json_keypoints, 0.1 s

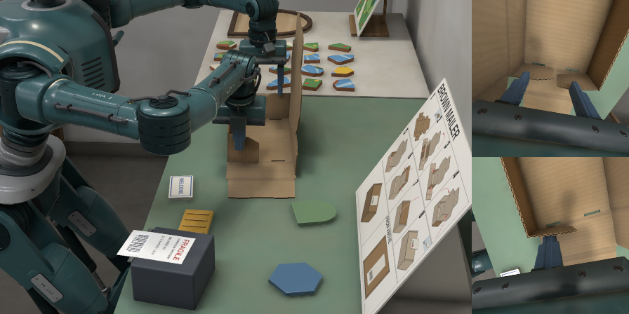R 425 -18 58, -3 26 -96, 100 2 -3, 0. L 463 230 82, 3 0 -100, -100 -2 -3, 68. Base. Camera 565 -1488 814, -9 88 -47, 100 9 -1
{"right": {"points": [428.3, -49.4, 173.9, 414.6, -17.9, 58.5, 434.5, -17.5, 57.9]}, "left": {"points": [459.3, 230.2, 202.0, 418.7, 229.4, 80.8, 506.5, 230.7, 83.3]}, "base": [0.0, 0.0, 0.000]}

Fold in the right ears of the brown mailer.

{"right": {"points": [446.7, -19.8, 172.8, 431.5, 11.8, 57.6, 451.5, 12.2, 56.8]}, "left": {"points": [463.1, 230.7, 189.2, 418.6, 230.0, 69.2, 507.4, 230.8, 69.2]}, "base": [-0.1, -0.1, 0.000]}
